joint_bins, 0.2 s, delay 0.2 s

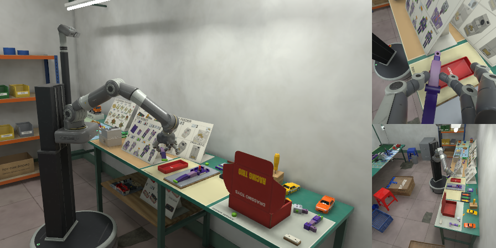R joints 23 55 4 66 -8 102 -77, 654 -84 959, -22 56 -80, 94 33 -3, 20, tips 0 -21 175, 30 94 176, 0 22 178, -30 94 176. Torso joints 776. Base. Camera 864 -1784 1558, -4 97 -24, 100 4 3

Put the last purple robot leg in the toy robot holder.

130 134 124 119 146 117 151 9 128 128 128 128 128 128 128 128 128 128 128 128 128 128 128 128
